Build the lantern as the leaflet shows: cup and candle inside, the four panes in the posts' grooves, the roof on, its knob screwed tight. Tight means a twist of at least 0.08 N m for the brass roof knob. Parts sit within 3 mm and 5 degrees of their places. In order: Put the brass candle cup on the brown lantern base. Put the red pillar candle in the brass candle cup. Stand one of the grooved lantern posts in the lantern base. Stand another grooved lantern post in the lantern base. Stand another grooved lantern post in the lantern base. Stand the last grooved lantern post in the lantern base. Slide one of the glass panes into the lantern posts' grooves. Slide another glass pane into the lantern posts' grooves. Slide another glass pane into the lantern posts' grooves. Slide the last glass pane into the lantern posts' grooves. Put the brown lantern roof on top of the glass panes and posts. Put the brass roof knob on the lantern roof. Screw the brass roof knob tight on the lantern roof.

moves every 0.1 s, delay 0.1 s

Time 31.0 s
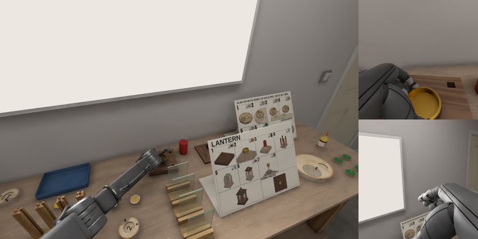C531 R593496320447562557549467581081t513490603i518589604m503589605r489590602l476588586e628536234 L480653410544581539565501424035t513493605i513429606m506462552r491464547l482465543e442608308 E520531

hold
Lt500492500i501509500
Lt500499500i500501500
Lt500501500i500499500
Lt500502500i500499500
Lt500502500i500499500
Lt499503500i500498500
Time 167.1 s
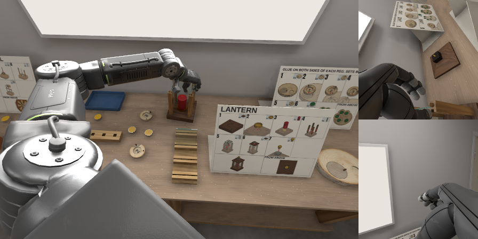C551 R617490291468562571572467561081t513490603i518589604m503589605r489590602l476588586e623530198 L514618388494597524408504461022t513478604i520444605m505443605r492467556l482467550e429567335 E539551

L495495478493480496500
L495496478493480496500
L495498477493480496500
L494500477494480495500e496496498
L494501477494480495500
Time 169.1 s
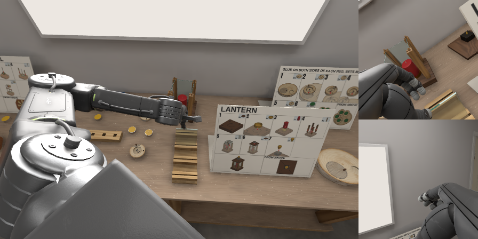C551 R617490291468562571572467561081t513490603i518589604m503589605r489590602l476588586e623530198 L508630353518598499495500400022t513478604i520444605m505443605r492467556l482467550e424573330 E539551

hold
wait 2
L499500500
L499500501
hold
hold
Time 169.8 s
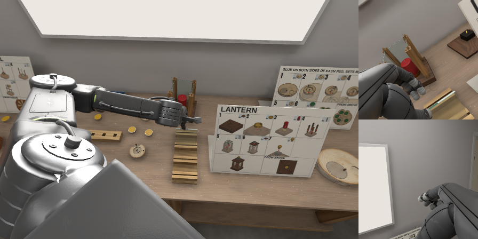C551 R617490291468562571572467561081t513490603i518589604m503589605r489590602l476588586e623530198 L508630353518598499495500400022t513478604i520444605m505443605r492467556l482467550e424573330 E539551

hold
L503509498501499501500
L505519498
L506525498
L505524499
L503516498
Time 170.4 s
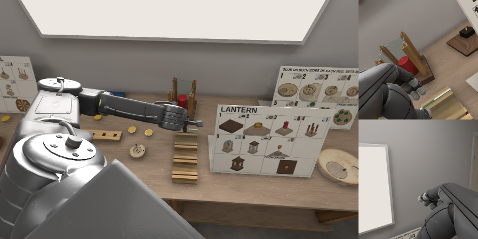C551 R617490291468562571572467561081t513490603i518589604m503589605r489590602l476588586e623530198 L510636353517599500495500400022t513478604i520444605m505443605r492467556l482467550e427578331 E539551

hold
hold
Lt500497500i500503500m500503500
Lt500495500i500505500m500505500
Lt500495500i500506500m500505500
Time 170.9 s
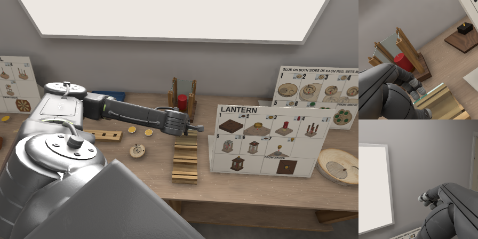C551 R617490291468562572572467561081t513490603i518589604m503589605r489590602l476588586e623530198 L511639353517599500495501400019t513477604i520445605m505445605r492467556l482467550e428579330 E539551

Lt500496500i500506500m500505500
Lt500496500i500506500m500505500
Lt500496500i500506500m500505500
Lt500496500i500506500m500505500
Lt500496500i500505500m500505500
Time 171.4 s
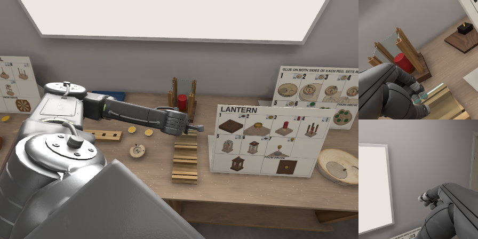C551 R617490291468562571572467561081t513490603i518589604m503589605r489590602l476588586e623530198 L511639353517599500495501400004t513470605i520454606m505453605r492467556l482467550e427579330 E539551

Lt500495500m500505500
Lt500497499i499503499m500501499
Lt500493497i498505498m499502498r500499498l500500499
Lt501492497r500500497l501500498
Lt501491497i499506498m500504498
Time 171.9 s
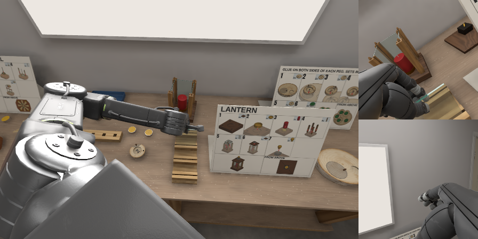C551 R617490291468562571572467561081t513490603i518589604m503589605r489590602l476588586e623530198 L511639353517599500495500400000t513468604i520457606m505456605r492466554l482467549e427579330 E539551

Lr500500498l501500498
L499497499r500500498l500500498
L499487500m499503499r500500498l500500498
L499474501
L499464507r500500498l500499498e496482505
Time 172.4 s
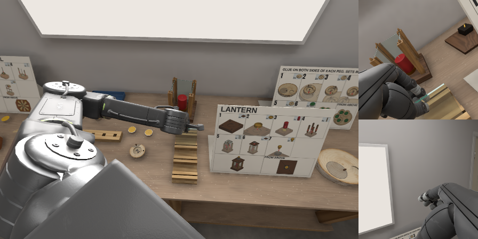C551 R617490291468562571572467561081t513490603i518589604m503589605r489590602l476588586e623530198 L511636353517599500496501400000t513468604i521457606m505456605r492467551l482467546e427577331 E539551

L498459515500501500500
L496457527501503500500
L494456537501504500500r499499499l500499499
L494456543501504500500
L493456545501504499500
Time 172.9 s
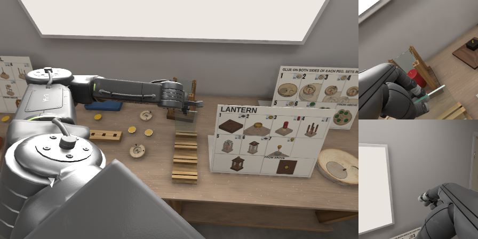C551 R617490291468562572572467561081t513490603i518589604m503589605r489590602l476588586e623530198 L509617366517599500492501400000t513468604i521457606m505456605r492466549l482466544e424568332 E539551

L493456546502504499500
L493456546502504499500r500499499
L494455545502504500500
L494456545502504499500
L494457544502503500500
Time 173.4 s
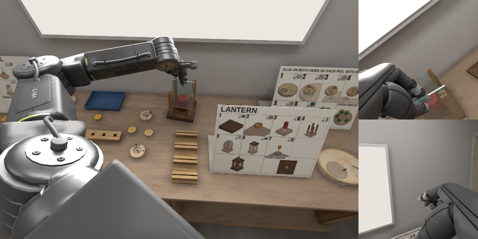C551 R617490291468562572572467561081t513490603i518589604m503589605r489590602l476588586e623530198 L506598387517598501485503401000t513468604i521457606m505456605r491465548l482465544e424562333 E539551

L494462542502503499500
L495480532
L497499521501502500500
L498507509
hold
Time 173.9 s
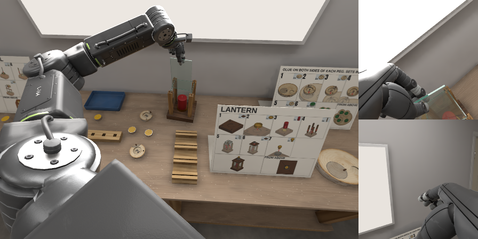C551 R617490291468562571572467561081t513490603i518589604m503589605r489590602l476588586e623530198 L504591400518598501481504402000t513468604i521458606m505456605r491465548l482465544e428562336 E539551

L499501499
hold
hold
hold
hold
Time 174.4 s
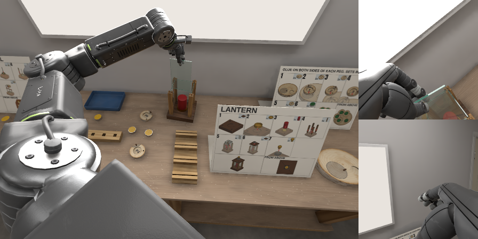C551 R617490291468562572572467561081t513490603i518589604m503589605r489590602l476588586e623530198 L504591400518598501481505402000t513468604i521458606m505456605r491465548l482465544e428562336 E539551

L500499498
hold
L500499498
hold
hold
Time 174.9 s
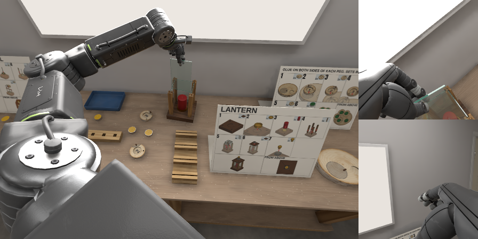C551 R617490291468562571572467561081t513490603i518589604m503589605r489590602l476588586e623530198 L504591400518598501481505402000t513468604i521458606m505456605r491465548l482465544e428562336 E539551

L500502497501496500500
L499505496502493500500
L499507496503492500500
L500506496
L500504497501497500500
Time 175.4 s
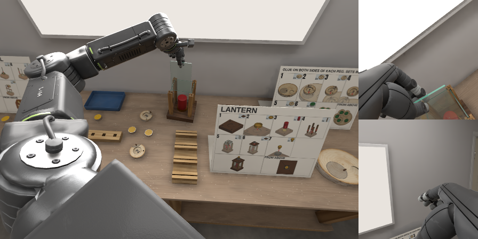C551 R617490291468562571572467561081t513490603i518589604m503589605r489590602l476588586e623530198 L504593400517598505489507401000t513468604i521458606m505456605r491465548l482465544e428563336 E539551

L500503498
L499503499
L499503499
hold
hold
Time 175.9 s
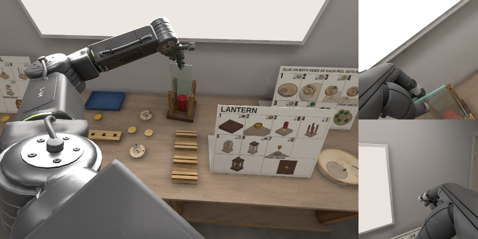C551 R617490291468562571572467561081t513490603i518589604m503589605r489590602l476588586e623530198 L504595399517598505490507401000t513468604i521458606m505456605r491465548l482465544e428564335 E539551

hold
hold
L499501499
L499503499
L499505499e501498501
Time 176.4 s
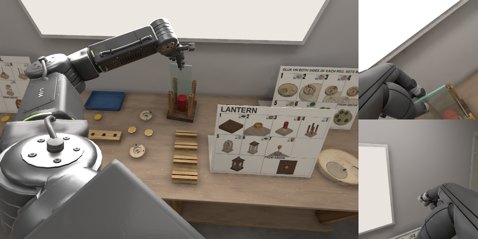C551 R617490291468562571572467561081t513490603i518589604m503589605r489590602l476588586e623530198 L504596399517598505490507401000t513468604i521458606m505456605r491465548l482465544e428564335 E539551

L499505499
L499505499
L499505499
L499505498
L500504498
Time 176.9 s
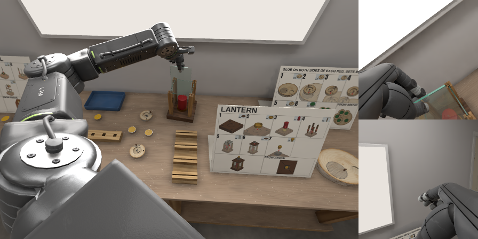C551 R617490291468562571572467561081t513490603i518589604m503589605r489590602l476588586e623530198 L504599400517598505490507401000t513468604i521458606m505456605r491465548l482465544e428563335 E539551

L500503498
hold
hold
L499499499
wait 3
L499511498
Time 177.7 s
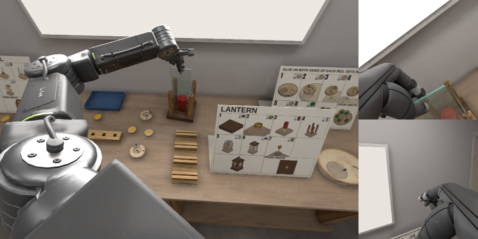C551 R617490291468562571572467561081t513490603i518589604m503589605r489590602l476588586e623530198 L504600400517598505490507401000t513468604i521458606m505456605r491465548l482465544e428564335 E539551

L499525498
L499537499
L499542499
L499544499501500501500
L499544498
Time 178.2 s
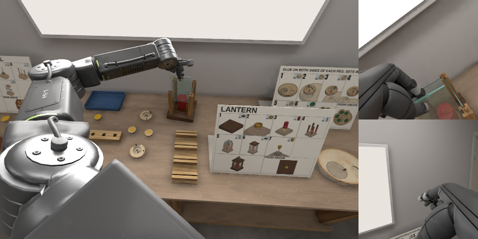C551 R617490291468562571572467561081t513490603i518589604m503589605r489590602l476588586e623530198 L504613400517598505490507401000t513468604i521458606m505456605r491465548l482465544e428568335 E539551

L499542498
L499539498
L499530498
L499521499
L500512499
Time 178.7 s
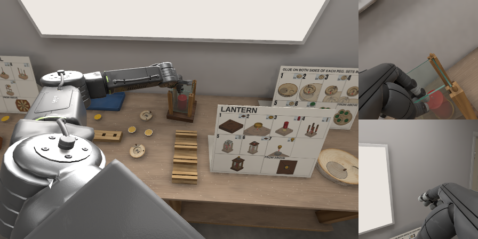C551 R617490291468562571572467561081t513490603i518589604m503589605r489590602l476588586e623530198 L504631399516598506490507401000t513468604i521458606m505456605r491465548l482465544e430574334 E539551

L499508499
hold
hold
hold
L500500499t501493498m500503499
Lt500498500i499501500m500501500
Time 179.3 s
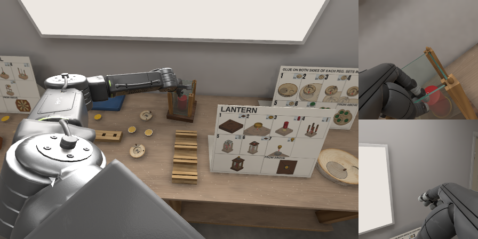C551 R617490291468562571572467561081t513490603i518589604m503589605r489590602l476588586e623530198 L504634400516598506490508401000t513469605i521458606m505456606r491465548l482465544e431575334 E539551

Lt500501500i500499500m500499500
Lt500501500i500499500
Lt500502499i500498500m500498499
Lt500502500i501493502m500497500
Lt500505500i501490501m500493500r500500501l500500501
Lt500508500i500484500m500491500l500500502
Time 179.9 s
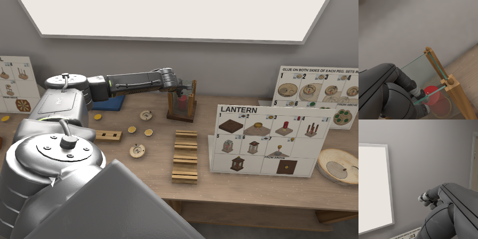C551 R617490291468562571572467561081t513490603i518589604m503589605r489590602l476588586e623530198 L504634400516598506490508401003t512472604i520457606m505454605r491465548l482465544e431575334 E539551

Lt500505500i500489500r500501505l500500503
Lt500502500i500492499l501502504
Lt500499500i500499499r500500503
Lr500500502l500501502
Lr500500502l500500502
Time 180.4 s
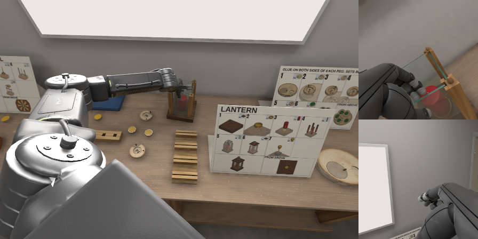C551 R617490291468562571572467561081t513490603i518589604m503589605r489590602l476588586e623530198 L504634400516598506490508401019t512477605i520444606m505445605r492466554l482467549e431575334 E539551

hold
hold
L499486498
L502473498500500499500t500502500i500498499m500498500
L514463499500500498500t500508500i500493499m500492500e505489506
L530462500499500496500t500513500i500487500m500487500
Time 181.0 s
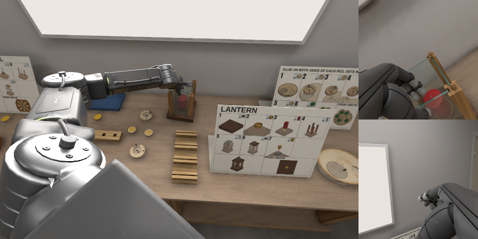C551 R617490291468562571572467561081t513490603i518589604m503589605r489590602l476588586e623530198 L505627399517598506490508401023t512479605i520442605m505442605r492466555l482467550e430573334 E539551

L545464502499500494500t500517500i500483500m500483500
L553469504498500492500
L558475505498500489500
L560481505497499486500
L561485505497499483500
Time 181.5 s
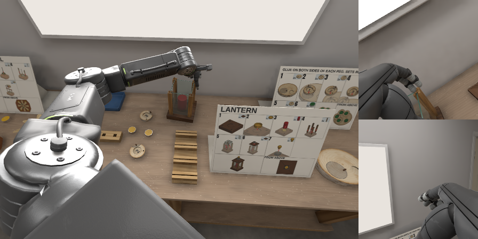C551 R617491291468562571572467561081t513490603i518589604m503589605r489590602l476588586e622530198 L529614402531595503492506401057t512495605i520426605m505426605r492466555l482467550e446575340 E539551

L562488505497499481500
L562490505497499481500
L562491505497499480500e548506501
L559489505497499480500
L553488505497499480500
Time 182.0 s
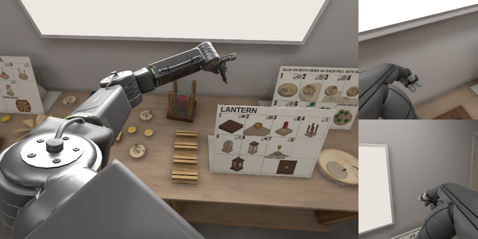C551 R617490291468562572572467561081t513490603i518589604m503589605r489590602l476588586e622530198 L557609405556583498494502400057t512496605i520426605m505426605r492466555l482467550e466578342 E539551

L539487504497499483500
L525489502498499486500
L512492500
hold
hold
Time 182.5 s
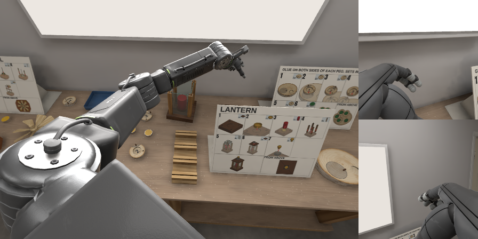C551 R617490291468562572572467561081t513490603i518589604m503589605r489590602l476588586e622530198 L570604406570571496495500400057t512496605i520426605m505426605r492466555l482467550e475579341 E539551

L498500499500500499500
hold
hold
hold
R498502499e500503502 L499502499e503502500
R498507499e500508502 L499507499e503507500
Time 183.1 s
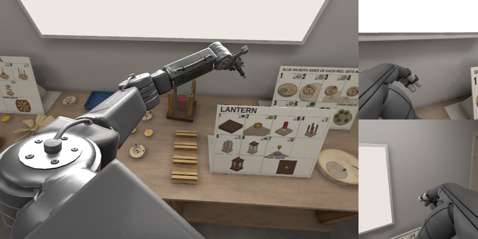C551 R617490291468562571572467561081t513490603i518589604m503589605r489590602l476588586e622530198 L569604406571571496495500400057t512496605i520426605m505426605r492466555l482467550e475579341 E539551

R498513499e500514502 L499513499e503513500
R499519499e500520502 L499519499e503519500
R499525499e500525501 L499524499e503523500
R499530499e501529499 L499530499e503527499
R499530499e501528499 L499529499e503527499
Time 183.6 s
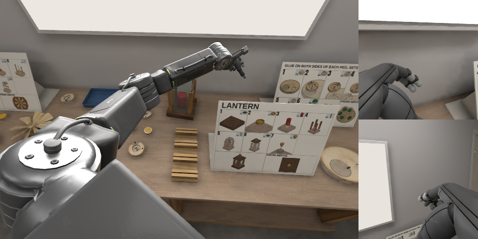C551 R617491291468562571572467561081t513490603i518589604m503589605r489590602l476588586e623532197 L570605406571571496495500400057t512496605i520426605m505426605r492466555l482467550e475580341 E539551

R498527499e500527500 L499527499e503526499
R498525499e500526501 L498524499e503525500
R498524499e500525502 L498524499e503525500
R499523499e500525502 L498523499e503524500
R499524499e500525501 L499524499e503524500
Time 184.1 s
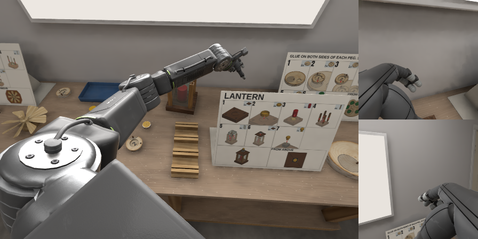C551 R617492291468562572572467561081t513490603i518589604m503589605r489590602l476588586e623532197 L570606406571571496495500400057t512496605i520426605m505426605r492466555l482467550e475581340 E539551

R499523499e500525502 L499523499e503524500
R498524499e500525502 L499524499e503525500
R498525499e500526502 L499524499e503525500
R498526499e500526501 L499525499e503526500
R499525499e500526502 L499525499e502526500
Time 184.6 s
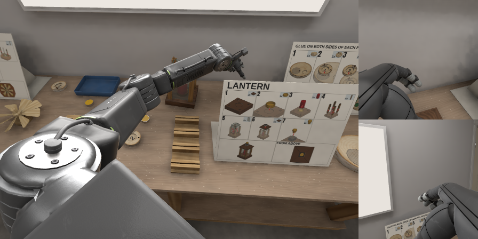C551 R617492291468562572572467561081t513490603i518589604m503589605r489590602l476588586e623531197 L570606406571571496495500400057t512496605i520426605m505426605r492466555l482467550e475580340 E539551

R499525499e500526502 L499525499e502526500
R499526499e500527502 L499527499e502527500
R499527499e500528501 L499527499e503527499
R499526499e500527501 L499526499e503526499
R498524499e500525502 L499523499e502525500
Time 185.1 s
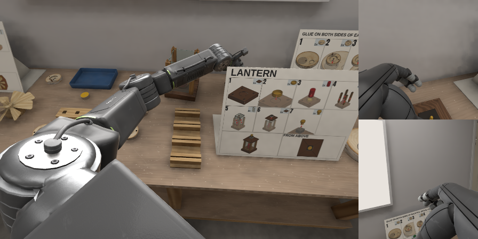C551 R617492291468562572572467561081t513490603i518589604m503589605r489590602l476588586e623532197 L570606406571571496495500400057t512496605i520426605m505426605r492466555l482467550e475581340 E539551

R498522499e500524503 L499521499e502524500
R498518499e500521505 L498517499e501522501
R499512499e500515504 L499512499e502516501
hold
hold
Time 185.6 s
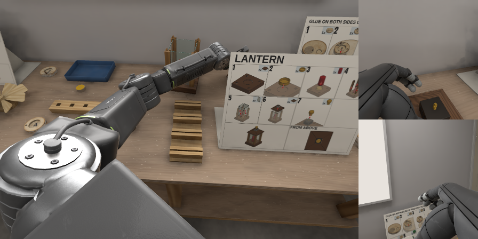C551 R617490291468562571572467561081t513490603i518589604m503589605r489590602l476588586e622530198 L570604406571571496495500400057t512496605i520426605m505426605r492466555l482467550e475579341 E539551

R498500499
hold
hold
hold
L505507499
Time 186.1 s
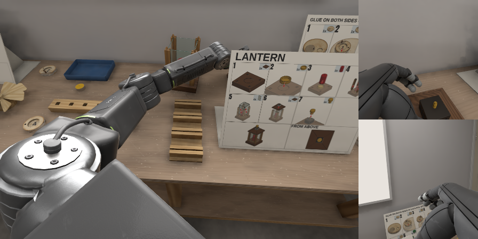C551 R617490291468562572572467561081t513490603i518589604m503589605r489590602l476588586e622530198 L570604406571571496495500400057t512496605i520426605m505426605r492466555l482467550e475579341 E539551

L510514498
L514518498
L514517498
L509511498
hold
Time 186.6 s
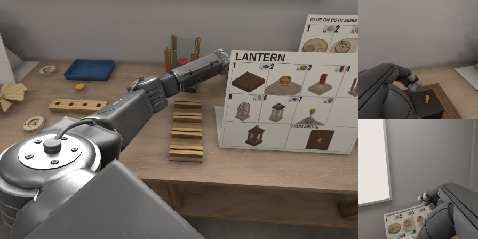C551 R617490291468562571572467561081t513490603i518589604m503589605r489590602l476588586e622530198 L575611406571571496494500400057t512496605i520426605m505426605r492466555l482467550e481581339 E539551

hold
L499499499
hold
Lt500498500i500504500m500503500
Lt500496500i500506500m500505500
Lt500496500
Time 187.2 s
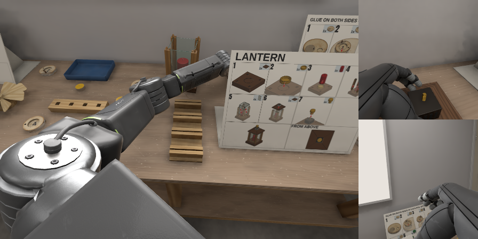C551 R617490291468562572572467561081t513490603i518589604m503589605r489590602l476588586e622530198 L576611406571571496495500400057t512495605i520426605m505426605r492466555l482467550e482581339 E539551

Lt500496500i500506500m500505500
Lt500496500i500505500m500505500
Lt500496500i500505500m500505500
Lt500496500i500505500m500505500
Lt500496500i500505500m500505500
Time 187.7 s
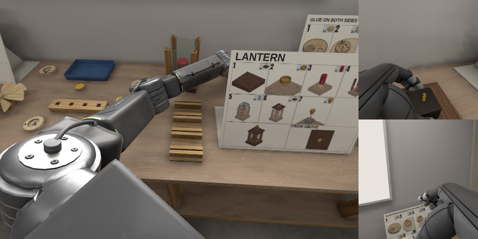C551 R617490291468562572572467561081t513490603i518589604m503589605r489590602l476588586e622530198 L576611406571571496495500400042t512490605i520435605m505434605r492466555l482467550e482581339 E539551

Lt500496500i500505500m500505500
Lt500501500i500499500m500505500
L499499499500501500500m500505500
Lm500506500
Lt501492499i499504500m500503499
Lt501485498i499508499m500506498r500500498l500500498
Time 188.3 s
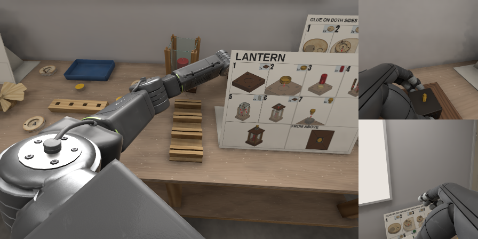C551 R617490291468562571572467561081t513490603i518589604m503589605r489590602l476588586e622530198 L576611406571571496494500400039t512490605i520437605m505439606r492466555l482467550e482581339 E539551

Lt501479496i499510498m500508496
Lt501487498i499506499m500506498r500500498l501500498
Lr500500498l501499498
Lr500500498
L498499499i500506499r500500498l500500498
hold
L498499500r500500498l500500498
hold
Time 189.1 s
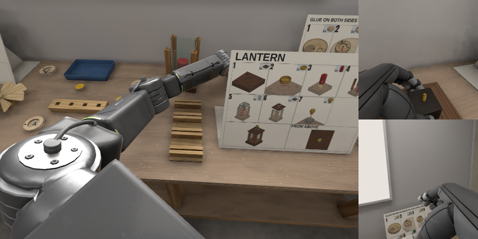C551 R617490291468562571572467561081t513490603i518589604m503589605r489590602l476588586e622530198 L575611406571571496494500400035t513487604i520439605m505439605r492466551l482467546e482581339 E539551

hold
Lt500487498r500499498l500499498
hold
L497495499
L494489499
L488483500r500499499
L481481500t502486498i499507499m499507498
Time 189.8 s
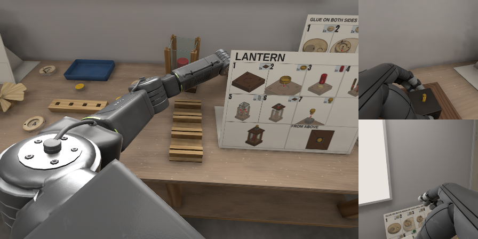C551 R617490291468562571572467561081t513490603i518589604m503589605r489590602l476588586e622530198 L575610406571571496494500400035t511487604i520439605m505439605r492465548l482465543e481580339 E539551

L480484500t503484497i499508498m499508497
L486490499t503482497i499509498m500509497
hold
hold
Li499508498
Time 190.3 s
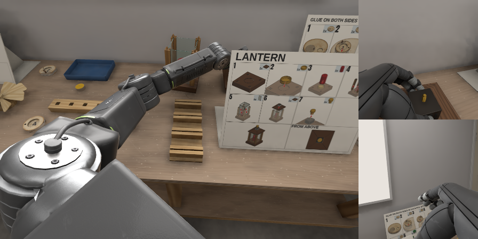C551 R617490291468562571572467561081t513490603i518589604m503589605r489590602l476588586e623530198 L569604406571571496494500400035t511487604i520440605m505439605r492464547l482465543e475579341 E539551

hold
R498498499 L498497499
R498494499e500495502 L498493499e502493501
R498489499e500490502 L499488499e502487500
R499482498e500483501 L499481499t504481496e502481500
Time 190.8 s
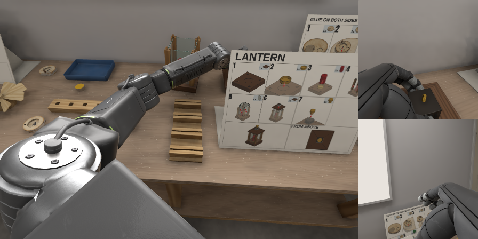C551 R617490291468562571572467561081t513490603i518589604m503589605r489590602l476588586e622529198 L569604406571571496494500400035t511487604i520440605m506439605r492464547l482465543e474578341 E539551

R499477498e500478502 L499476499e502477500
R499471498e500474504 L499470498e502474500
R498469499e500472505 L499468498e502473500
R498471499e500473503 L498470499e502473500
R499473499e500474502 L498472499e502473500
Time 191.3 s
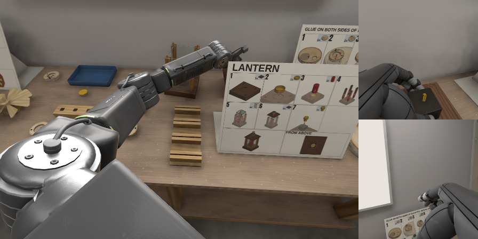C551 R617488291468562571572467561081t513490603i518589604m503589605r489590602l476588586e622528199 L569603406571571496494500400035t513487604i520439605m506439605r492464547l482465543e474577341 E539551

R499474499e500475502 L499472499e502473500
R499475498e500476501 L499473499e503475500
R499476498e500477501 L499475499e503476500
R499477498e500477501 L498476499e503477499
R498475499e500476502 L499475498t502482497i499509498e502475499
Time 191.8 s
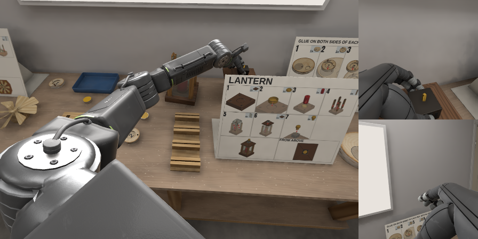C551 R617488291468562571572467561081t513490603i518589604m503589605r489590602l476588586e622528198 L569603406571571496494500400035t513487604i520439605m506439605r492464547l482465543e474577341 E539551

R498474499e500475502 L499473498e502475500
R498475499e500476502 L499474498e502475500
R499475499e500476502 L498474499e502476500
R499476499e501477502 L498475499e503476500
R499476498e501477501 L498475499e503476499
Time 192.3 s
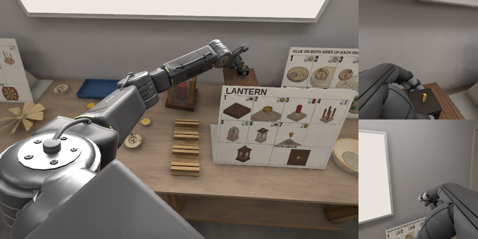C551 R617488291468562571572467561081t513490603i518589604m503589605r489590602l476588586e622528199 L569603406571571496494500400035t513487605i520439605m506439605r492464547l482465543e474577341 E539551

R498474498e500475501 L499473499e503474500
R498475498e500476501 L499474499e503475500
R498476499e500477502 L499475498e503476500
R498477499e501478502 L498476498e502477499
R499477499e501477501 L498476498e503475499
